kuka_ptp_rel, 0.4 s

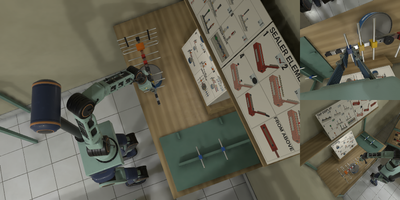R joints -75 15 -40 117 -1 39 40, 416 250 196, 27 -1 -96, 4 100 0, 17. Torso joints 387. Base. Camera 370 -372 1782, 0 33 -94, 94 -32 -11

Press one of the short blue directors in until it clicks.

PTP_REL {A1 0.42, A2 0.09, A3 0.20, A4 -0.29, A5 0.52, A6 0.31, A7 -0.51}
GRIP(31.0)
